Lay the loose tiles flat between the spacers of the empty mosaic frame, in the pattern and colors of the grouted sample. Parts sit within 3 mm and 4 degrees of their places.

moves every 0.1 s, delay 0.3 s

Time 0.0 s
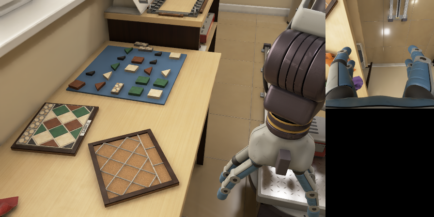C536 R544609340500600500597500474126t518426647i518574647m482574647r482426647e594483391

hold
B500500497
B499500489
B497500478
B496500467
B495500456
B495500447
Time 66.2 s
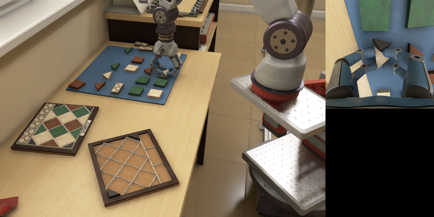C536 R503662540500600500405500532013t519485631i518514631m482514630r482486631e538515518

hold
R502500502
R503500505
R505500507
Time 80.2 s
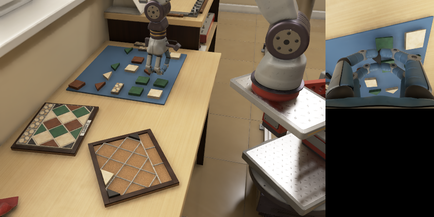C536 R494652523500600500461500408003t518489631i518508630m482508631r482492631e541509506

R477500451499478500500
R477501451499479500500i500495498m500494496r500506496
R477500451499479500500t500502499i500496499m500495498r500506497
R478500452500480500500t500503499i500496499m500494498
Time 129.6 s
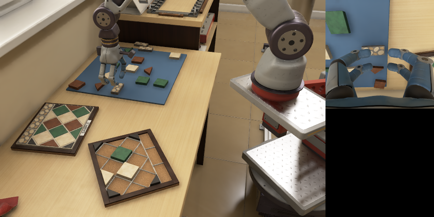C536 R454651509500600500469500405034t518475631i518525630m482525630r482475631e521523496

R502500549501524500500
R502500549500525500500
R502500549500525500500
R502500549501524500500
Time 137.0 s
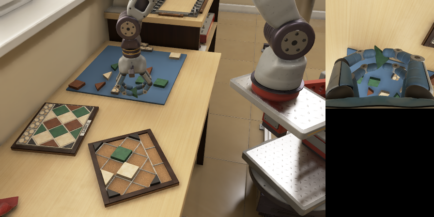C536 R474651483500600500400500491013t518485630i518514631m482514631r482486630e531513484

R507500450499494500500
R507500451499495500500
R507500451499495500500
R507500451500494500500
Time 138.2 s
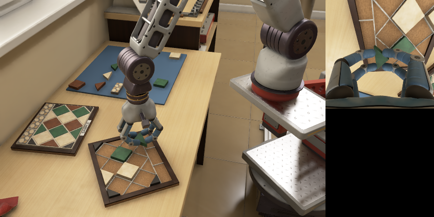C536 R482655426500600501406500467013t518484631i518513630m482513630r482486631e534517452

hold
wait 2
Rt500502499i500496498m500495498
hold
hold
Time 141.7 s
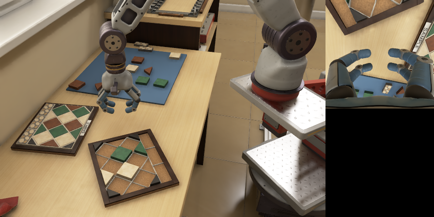C536 R463651463500600500400500498034t518475631i518525631m482525631r482475631e526518472

R477500542501508501500
R478500542500508501500
R478500542500508500500
R478501542501508500500
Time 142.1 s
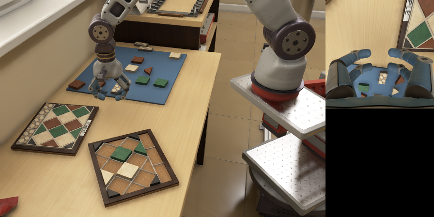C536 R453651481501600500400501510034t518475631i518525631m482525631r482475631e521522482

R478503541501508500500
R479505539500508500500
R483509532500508501500
R488512524500508501500
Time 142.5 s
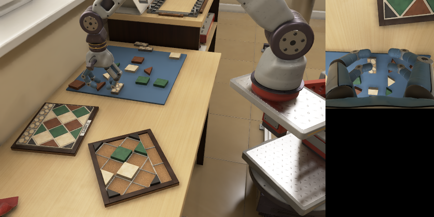C536 R445651497500600500402501520034t518475631i518525631m482525631r482475631e516528492

R493512513501506500500
R497510505501505500500
R499505501
hold
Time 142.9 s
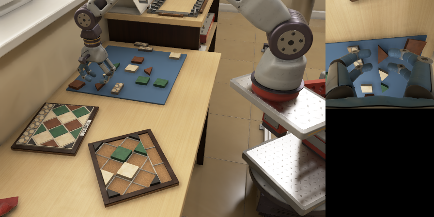C536 R436655514500600499406500533034t518475631i518525631m482525631r482475631e511536499

R500500500
hold
hold
hold
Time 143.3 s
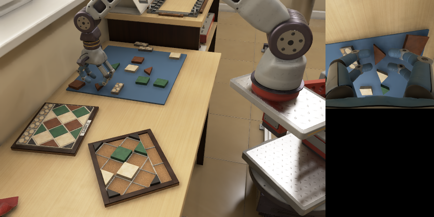C536 R436657515500600500407500537034t518475631i518525631m482525631r482475631e510538500

hold
R501502500t500505500i500496500m500496500r500504500
R503504501t500506500i500495500m500495500r500505500
R504505501i500495500m500495500r500505500
R503505501500499500500t500500499i500498499m500498499r500502499
R502507500t500501499i500496498m500496498r500505498
R501509500t501500500i500499500m500499500r500501500
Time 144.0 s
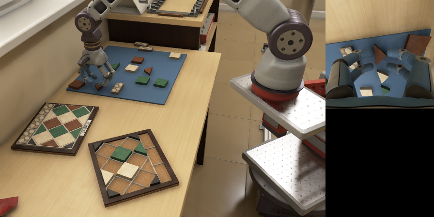C536 R436658515500600500407500537026t518480631i518522631m482522631r482479631e510538500

R500508500t500499500i500498500m500498500r500502500
R500505500t500502499i500495499m500495499r500504499
R500502500t500501501i500500501m500500501r500499501
Rt500501501r500498501
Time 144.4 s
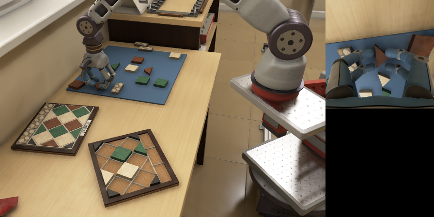C536 R437662516500600500407500536022t519481630i518519630m482519630r482482630e509539501

hold
hold
Rt500504500i500496500m500496500r500504500
Rt500505500i500495500m500495500r500505500
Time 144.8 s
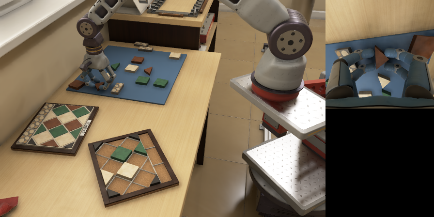C536 R437662516500600500407500536021t518481631i518518631m482518631r482481631e509540501

Rt500505500i500495500m500495500r500505500
Rt500504500i500495500m500495500r500505500
Rt500498500i500500499m500495500r500501500
Rt500500498i500497498m500497498r500503498
Rt500502497i500494496m500495496r500506496
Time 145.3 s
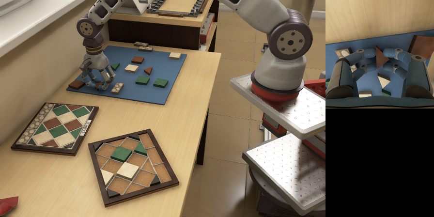C536 R437662516500600500407500536013t518486631i518515631m482514631r482485631e509540501

Rt500502498i500496498m500497497r500504497
Rr500503499
Rt500501500
hold
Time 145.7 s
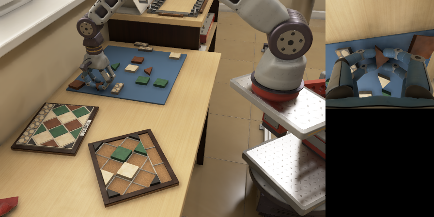C536 R437662516500600500407500536013t518485630i518514631m482513631r482486630e509540501

hold
R500498500
R500495500m500496497r500504498
R500491499
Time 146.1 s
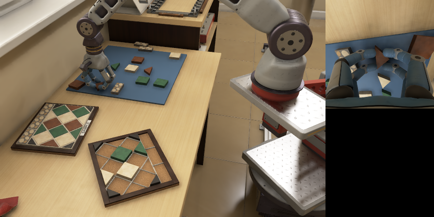C536 R437662516500600500407500536013t518485630i518514631m482513631r482486630e509540501

R501487498500501500500t500502499m500496498
R503482492500503500500
R505480484500506500500
R509482473500508500500
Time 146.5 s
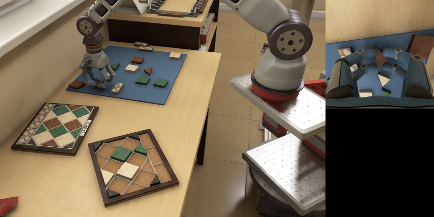C536 R437660515500600500407500537013t518485630i518514631m482513630r482486630e509539500

R513488464500508500500
R514493457500507500500
R515497455500507500500
R516499455500508499500
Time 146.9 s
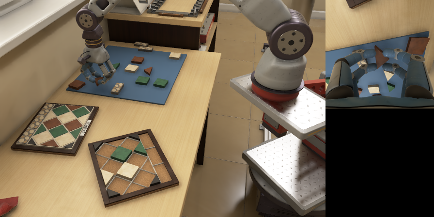C536 R439653509500600500410500544013t518485630i518514631m482513630r482486630e513532496

R515500455500508500500
R515500455499508500500
R515499455499508500500
R515500455500507500500
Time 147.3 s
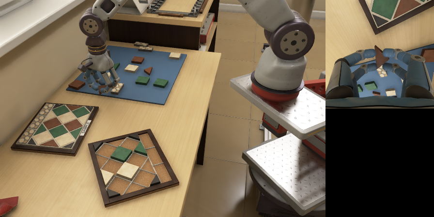C536 R446651490500600501416500554013t518485630i518514631m482513630r482486630e517526486

R516500454500507500500
R516500455500508500500
R516500455500508499500
R515500455499507499500
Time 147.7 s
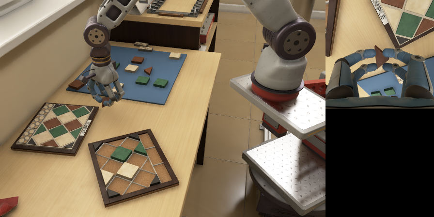C536 R452651470500600500422500563013t518485630i518514631m482513630r482486630e521523476

R515500455499507500500
R516500455500508500500
R516500454500508500500
R515500455500508500500
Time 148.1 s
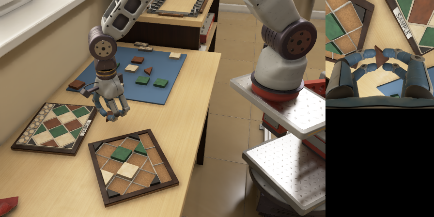C536 R459651450500600500430500571013t518485630i518514631m482513630r482486630e524521465

R515500455500507500500
R515500455499507500500
R516500455499508500500
R516500455500508500500
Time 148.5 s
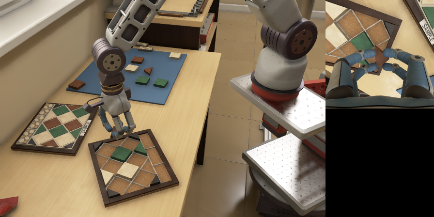C536 R465651433500600500438500578013t518485630i518514631m482513630r482486630e528521455

R515500455500507500500
R515502456500507500500
R514504458500508500500
R512508465499508500500
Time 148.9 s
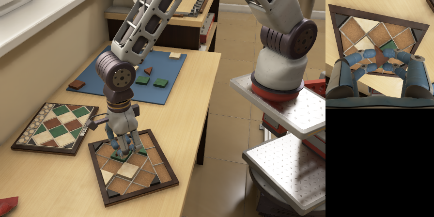C536 R472651410500600500449500586013t518485630i518514631m482513630r482486630e531522444

R509511474499507500500
R505511485500506500500
R502509493500504500500
R500505499499502500500
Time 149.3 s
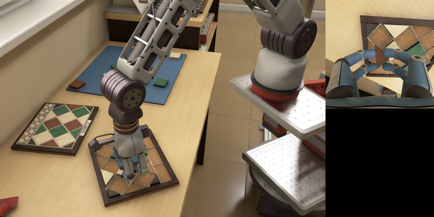C536 R478653393500600500459500591013t518485630i518514631m482513630r482486630e534526434

R500502500499501500500
hold
hold
hold
